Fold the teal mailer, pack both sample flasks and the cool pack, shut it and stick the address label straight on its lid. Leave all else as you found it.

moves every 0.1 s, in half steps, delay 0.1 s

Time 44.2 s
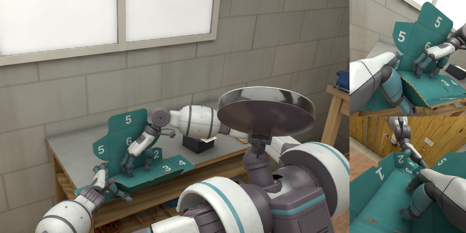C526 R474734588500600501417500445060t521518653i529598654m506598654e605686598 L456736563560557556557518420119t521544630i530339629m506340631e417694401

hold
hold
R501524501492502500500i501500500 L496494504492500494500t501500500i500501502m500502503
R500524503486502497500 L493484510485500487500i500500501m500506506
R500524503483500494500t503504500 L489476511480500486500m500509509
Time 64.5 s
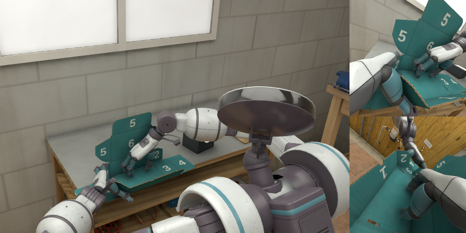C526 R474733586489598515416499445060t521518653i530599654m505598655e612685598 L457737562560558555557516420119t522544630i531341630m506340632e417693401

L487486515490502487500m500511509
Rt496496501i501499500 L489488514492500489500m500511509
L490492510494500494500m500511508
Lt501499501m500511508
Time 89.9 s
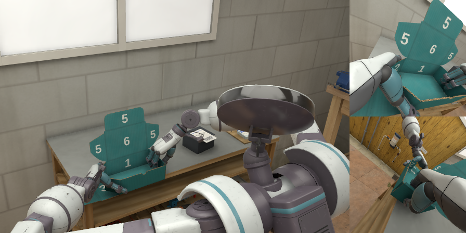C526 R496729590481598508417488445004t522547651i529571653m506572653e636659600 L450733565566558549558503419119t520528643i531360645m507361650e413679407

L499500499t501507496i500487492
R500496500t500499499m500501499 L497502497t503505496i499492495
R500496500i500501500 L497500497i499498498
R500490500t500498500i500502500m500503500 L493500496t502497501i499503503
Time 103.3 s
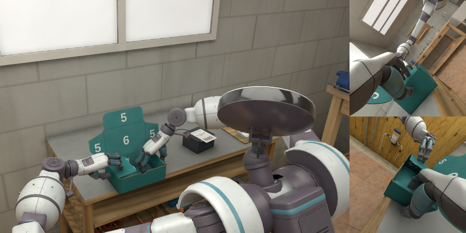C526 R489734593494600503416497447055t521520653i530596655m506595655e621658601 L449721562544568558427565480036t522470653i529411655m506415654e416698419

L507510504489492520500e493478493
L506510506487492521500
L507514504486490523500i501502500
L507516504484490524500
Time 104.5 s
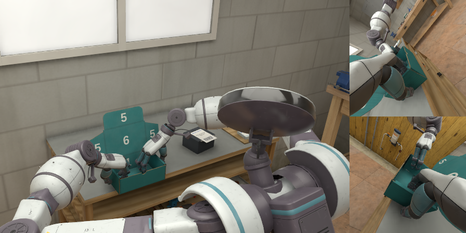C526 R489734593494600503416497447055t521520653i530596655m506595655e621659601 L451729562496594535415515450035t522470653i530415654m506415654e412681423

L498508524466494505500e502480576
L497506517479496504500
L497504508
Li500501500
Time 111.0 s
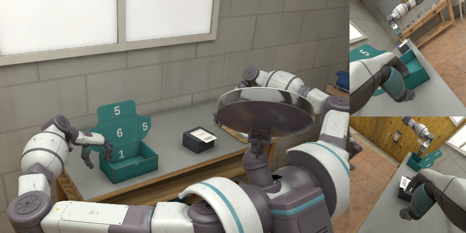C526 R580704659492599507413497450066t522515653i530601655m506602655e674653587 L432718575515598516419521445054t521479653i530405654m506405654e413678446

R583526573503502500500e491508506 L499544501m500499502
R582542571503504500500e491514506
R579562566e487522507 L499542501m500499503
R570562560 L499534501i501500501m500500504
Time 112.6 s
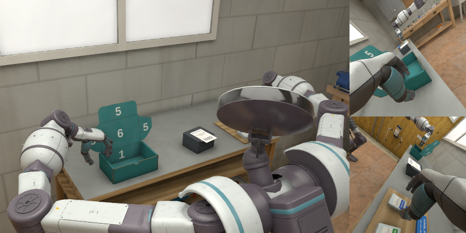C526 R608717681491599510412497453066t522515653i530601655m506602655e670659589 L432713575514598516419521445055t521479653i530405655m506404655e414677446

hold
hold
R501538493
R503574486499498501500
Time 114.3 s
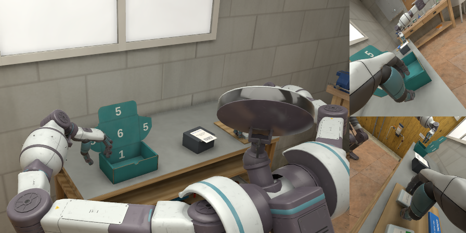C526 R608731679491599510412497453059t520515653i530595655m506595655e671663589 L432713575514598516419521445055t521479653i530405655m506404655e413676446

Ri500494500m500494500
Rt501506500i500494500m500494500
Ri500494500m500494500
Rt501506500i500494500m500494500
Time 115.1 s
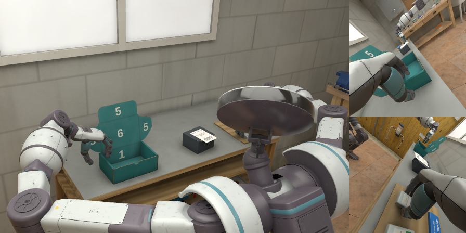C526 R608731679491599509412497453043t520518653i530581655m506581655e671663589 L432713575514598516419521445055t521479653i530405655m506404655e413676446

Rt502515498i500493497m500497498
Rt502522497i500491496m500495497
R499498501 L500488500
R499484501t502521497i499489497m500494498 L501462496
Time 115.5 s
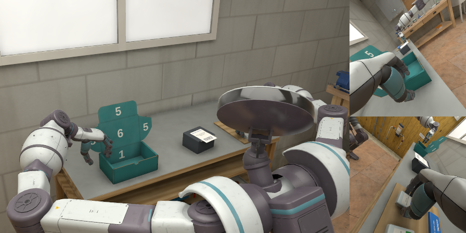C526 R608731679491599509412497453041t520519653i530580654m506581654e671663589 L432713575514598516419521445055t521479653i530405655m506404655e413676446

R497452500 L500440492496492499500
R500412497m500493498 L497434486490480496500
R489386489 L493436484484466493500e492458477
R470386479 L487436484479456490500e492452474
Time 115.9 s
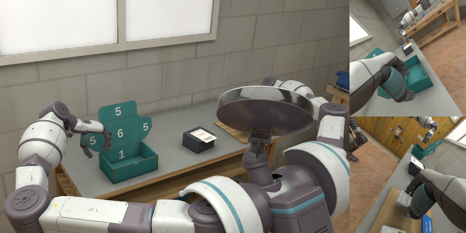C526 R607720679491599509412496452041t520520653i529581655m506581654e672661589 L432701573515598513425519437055t521479653i530405655m506404655e413673444

R444410463500498500500 L485438487475450489500e493452476
R423444450e509476497 L480440489472448489500e496456479
R407472440499496501500e507484496 L477444500473448490500e499454493
R403488436499496501500e500492500 L473446515475448489500e501454513
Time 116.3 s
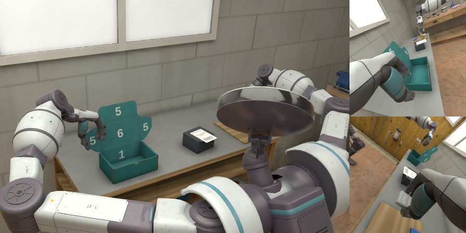C526 R595704671491599509412496452041t520520653i529581655m506581654e674655587 L428689570520598501452510413055t521479653i530405655m506404655e411663440

R400498433499496501500e500496503 L469460534475448489500e507456527
R400504433e493500504 L469476551475448489500
R399502434500496503500e489498506 L471490562473448490500
R399502434499496504500e482502510 L473502563473448490500
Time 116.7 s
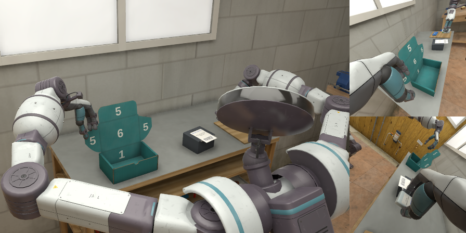C526 R575703657491599509414496450041t520520653i529581655m506581654e674653587 L423681577530595492487496401055t521479653i530405655m506404655e412654445

R399498434499496504500e477496511 L474504565475448491500
R400500433e473498513 L473504563475448491500
R400500433500496503500e463492517 L476506563475448491500
R400500433e459492518 L474504565475446491500
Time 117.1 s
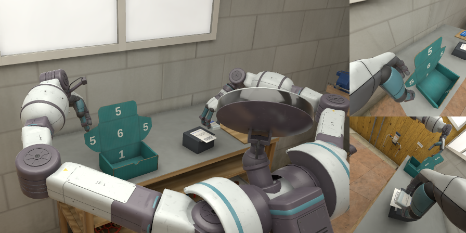C526 R555703644489599508415495448041t520520653i529581655m506581654e669653590 L418682589541590487522476405055t521479653i530405655m506404655e416649459

R399500434500496503500e456496518 L480506551480458494500
R400504433499496501500e453500518 L490508527489478497500
R399500434500496503500e446494519
R399496432500496503500e440492519
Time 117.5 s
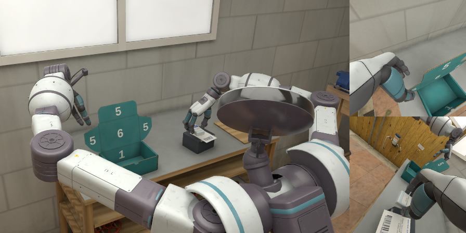C526 R534703631488599508416494446041t521520653i529581655m506581654e660651593 L415682598548587487542464417055t521479653i530405655m506404655e422644471

R399500432e439494518
R400502436500496503500e435488517
R400504439e429492517
R397502439500496503500e422492515
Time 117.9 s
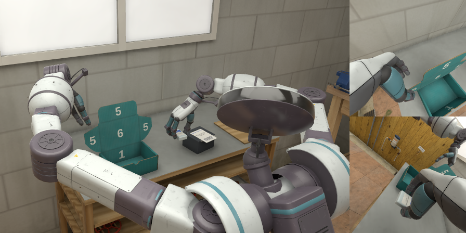C526 R514703617487599508418494444041t521520653i529581655m506581654e647649597 L415682597548587487542464417055t521479653i530405655m506404655e422644471

R399506437e418494514
R397500439t500520497i500488497e419488509
R399506437e412494508
R397504439e411488504
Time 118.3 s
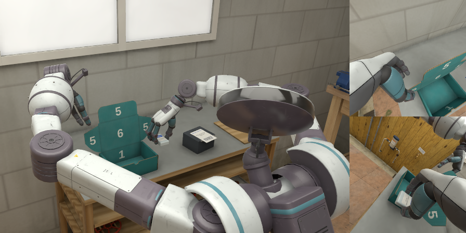C526 R493704605487599507418493442041t520520653i530580655m506581654e631647600 L415683597548587487542464417055t521479653i530405655m506404655e422644471

R397506439e409486499
R397504439e407490497
R399506437e401496494
R397508439e404494488
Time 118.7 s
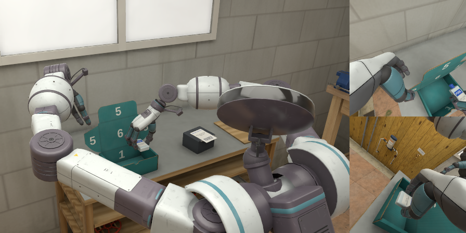C526 R472705593487599507418493442041t519520653i530580655m506581655e612645600 L415682597548587487542465416055t521479653i530405655m506404655e422643471

R418502451e424492488
R458498474e462494493
R493504493
hold
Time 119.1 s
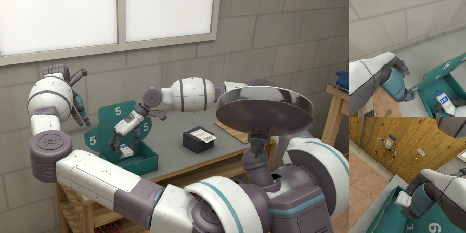C526 R458706584487599508418494442041t519520653i530580655m506581655e596644598 L414683597548587487542464417055t521479653i530405655m506404655e422644471

R503500503499500501500
hold
hold
hold
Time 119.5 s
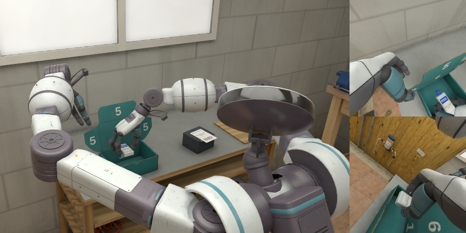C526 R459706585486599507419493443041t519520653i530580655m506581655e597644598 L415682597548587487542464416055t521479653i530405655m506404655e422644471

R501498499
hold
Rt502520497 L499500499
L499500499
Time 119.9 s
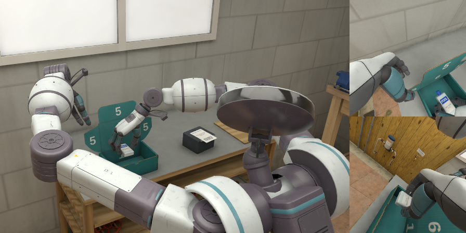C526 R459706585486599507419493442041t519520653i530580655m506581655e597644598 L415682597548587487542464416055t521479653i530405655m506404655e422644471

hold
hold
R487522518
R476546532
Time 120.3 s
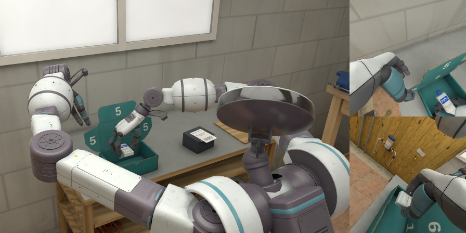C526 R459706585486599507419493442041t520520653i530580655m506581655e597644598 L415682597548587487542464416055t521479653i530405655m506404655e421644471

R477570528501502499500e476536498
R489576514e486532500
R499580501e493532501
R503578497e496536501
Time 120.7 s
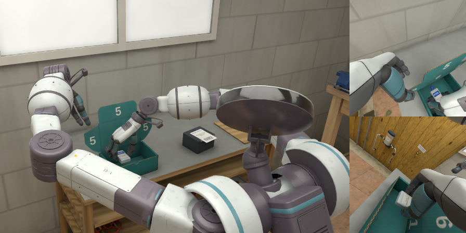C526 R455720590487599508418494443041t520520653i530580655m506581655e592651598 L414683597548587487542464417055t521479653i530405655m506404655e421644471

R501564499
R500550500
R500530500
hold
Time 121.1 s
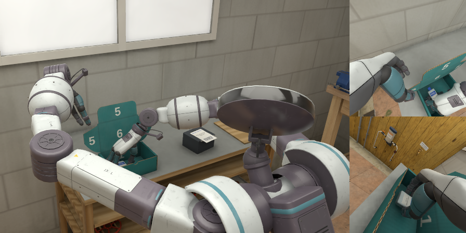C526 R455732589487599508418493443041t520520653i530580655m506581655e591658598 L415682597548587487542464416055t521479653i530405655m506404655e422644471

hold
R500498500500502500500
hold
hold
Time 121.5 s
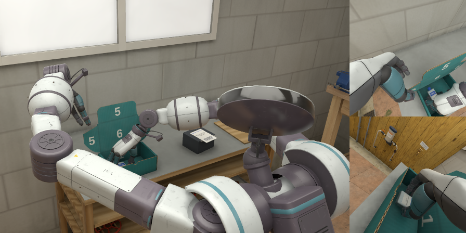C526 R455732589487599508418493444041t520520653i530580655m506581655e591659598 L415682597548587487542464416055t521479653i530405655m506404655e421644471

hold
Rt501510499i500494499m500497499
R500496500t500501500i500499500m500499500
Rt500499500i500501500m500501500
R500496500
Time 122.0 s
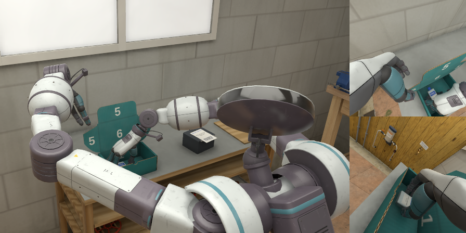C526 R455732589487599508418493444043t520518653i530581655m506582655e591658598 L415682597548587487542464416055t521479653i530405655m506404655e421644471

R500498500t500499500i500501500m500501500
R500488500i500501500m500501500
R500450500t500496500i500505500m500506500e503472500
R503410500t501494500i500512500m500512500e508452500
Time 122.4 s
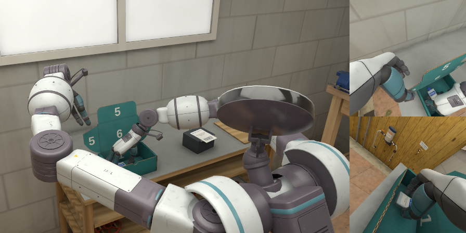C526 R455730589487599508418493444046t520517653i530583655m506583655e591658598 L415682597548587487542464416055t521479653i530405655m506404655e421644471

R514388506t501493500i500516500m500516500e520438500
R532394516i500514500m500513500e534450503
R556418534t501498500e557462506
R582452549t501501500e578486510
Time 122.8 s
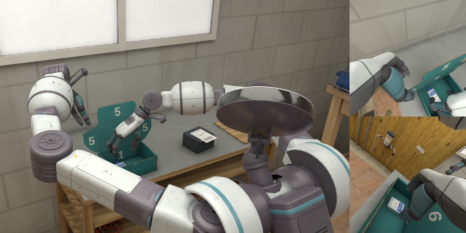C526 R459709591486599508418493444069t520510653i530599655m506600655e596647598 L415682597548587487542465416055t521479653i530405655m506404655e421644471

R594474559t501502500e589498510
R603496559t500503500e590510509
R601498560t500503500e592508505
R601498560t500503500e593510501
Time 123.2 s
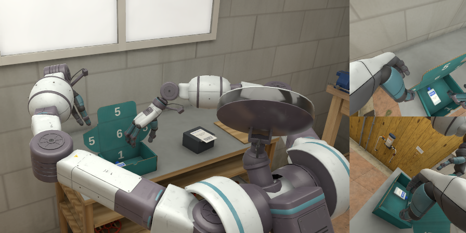C526 R478705603486599508417493444068t521512653i530601655m506601655e613646600 L415682597548587487542464416055t521479653i530405655m506404655e421644471

R603498559e588510498
R601498560e582508495
R601498560500500497500e579510492
R601500560e572508491
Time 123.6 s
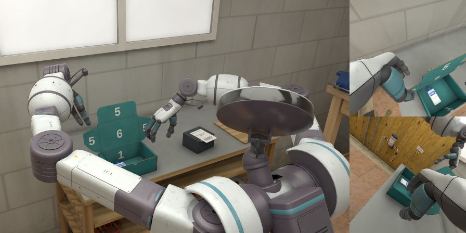C526 R499704614486599508418493444066t521514653i530601655m506601655e631648600 L415682597548587487542465416055t521479653i530405655m506404655e421644471

R600500561e568510489
R600500561500500497500e564508488
R600502561501500496500e564510485
R600500561e558504485
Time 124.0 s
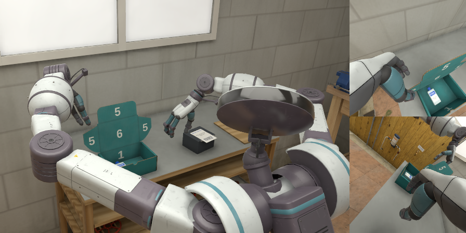C526 R520704627487599508418494444066t522514653i530601655m506601655e646650597 L415682597548587487542465416055t521479653i530405655m506404655e421644471

R599500560e557504483
R600500561500502497500e551502483
R600500561501502496500
R599498563
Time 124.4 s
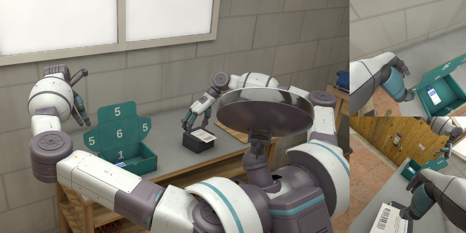C526 R540704639488599509417495444066t522514653i530601655m506601655e658652594 L415682597548587487542464417055t521479653i530405655m506404655e421644471

R599504560e537508486
R599502563500502497500e534504486
R597498561e530500487
R600500561501500496500e521500490
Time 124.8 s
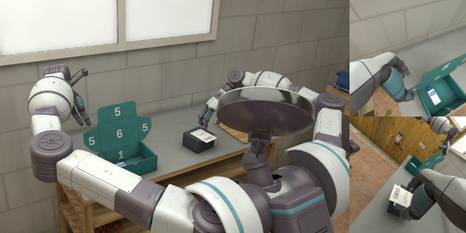C526 R560704651490599509417497445066t521515653i530601655m506601655e666653591 L415682597548587487542464416055t521479653i530405655m506404655e421644471

R599498560501500496500e517498492
R600498561e514498494
R601506560501502496500e509506497
R599502563e504504499
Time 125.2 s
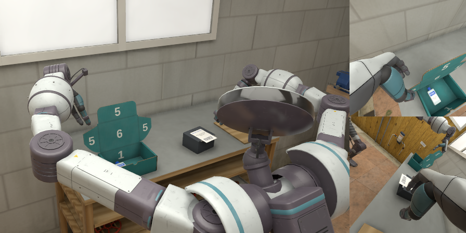C526 R581705663491599510417498445066t521515653i530601655m506601655e671653589 L415683597548587487542465416055t521479653i530405655m506404655e421644471

R596494563e499494499
R600502559501500496500
R599504560
R594512561501502496500
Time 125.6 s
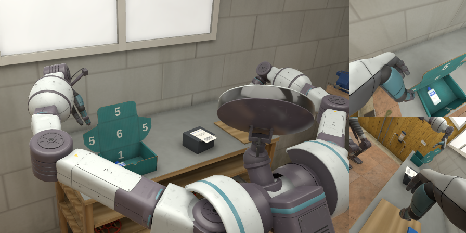C526 R601704676492599510416499445066t521515653i530601655m506601655e671654589 L415682597548587487542465416055t521479653i530405655m506404655e422643471

R592526561e465506518
R587538560501502496500e449508525
R576546554e438514525
R563550547
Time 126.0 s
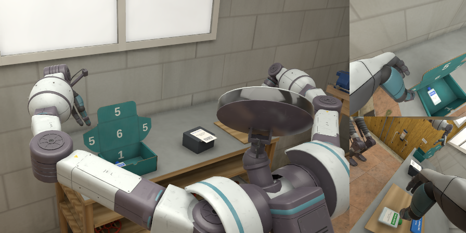C526 R620710688493599510416500446066t521515653i530601655m506601655e664656592 L415682597548587487542464417055t521479653i530405655m506404655e421644471

R546546536
R523528520501500496500
hold
hold
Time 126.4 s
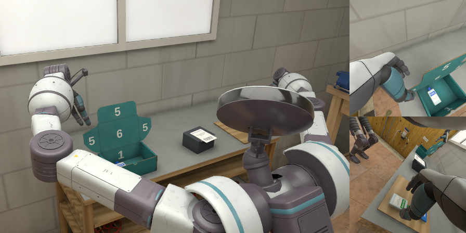C526 R628717694494599511416501446066t521515653i530601655m506601655e650660597 L415683597548587487542464417055t521479653i530405655m506404655e421644471

hold
R499536496501504499500
R496572490501508499500
R499584490
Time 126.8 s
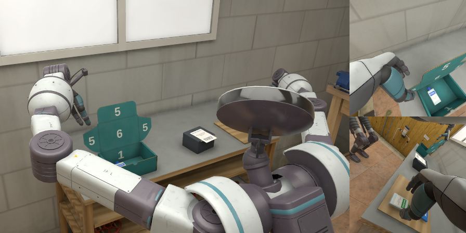C526 R628721693496599512415503447066t521515653i530601655m506601655e652660596 L414682597548587487542465416055t521479653i530405655m506404655e421644471

R499562496
R499534499
hold
R499508501500500500500i500501500
